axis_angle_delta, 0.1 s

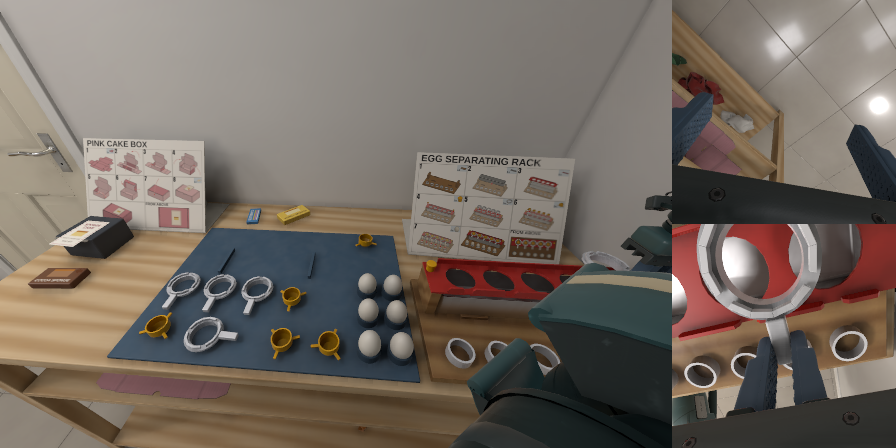R 85 -674 153, 0 1 -100, -58 -82 -1, 13. L 314 475 208, 0 0 -100, 0 100 0, 110. Base. Head -31 35. Camera 105 -45 510, 70 -41 -58, -51 -86 0

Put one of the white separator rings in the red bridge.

right position: -2.8 -3.0 -1.4; rotation: -0.92 0.38 0.11 0.5; gripper: 0.0
left position: 0.0 0.0 0.0; rotation: -0.23 -0.73 -0.65 0.1
base: 0.0 0.0 0.0
